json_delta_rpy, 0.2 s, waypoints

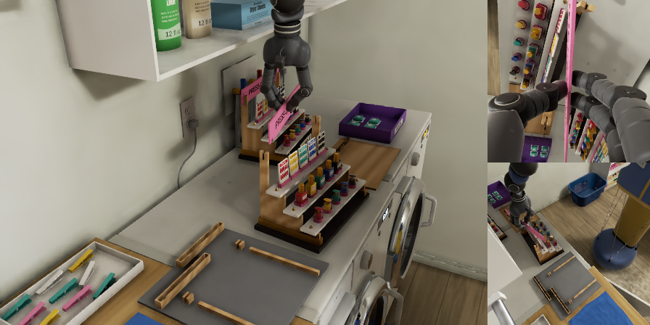R 931 -160 316, 7 -12 -99, 98 20 5, 0, tips 0 -11 176, 15 9 178, -15 11 177. Camera 431 815 720, 48 -75 -46, -85 -53 -4

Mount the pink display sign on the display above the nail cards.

{"arm": {"position": {"x": -0.8, "y": -26.7, "z": -14.7}, "rotation": {"roll": -0.4, "pitch": 0.3, "yaw": -11.5}, "thumb": {"thumb_x": 0.0, "thumb_y": 12.4, "thumb_z": -5.8}, "index": {"index_x": 0.0, "index_y": -10.3, "index_z": -4.0}, "middle": {"middle_x": 0.0, "middle_y": -8.9, "middle_z": -3.9}}}
